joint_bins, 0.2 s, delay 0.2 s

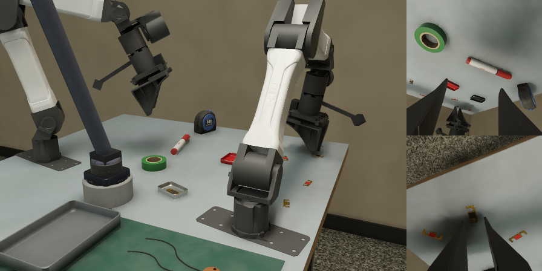R joints 7 37 77 65 81 -84, 485 -268 820, 0 15 -99, -100 -1 0, 29. L joints 42 -15 118 52 83 -11, 253 110 925, 24 -37 -90, 82 57 -2, 75. Camera -491 -579 1173, 78 54 -31, 57 -82 0

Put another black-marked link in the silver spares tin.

128 128 129 127 128 128 99 128 128 128 128 128 128 255
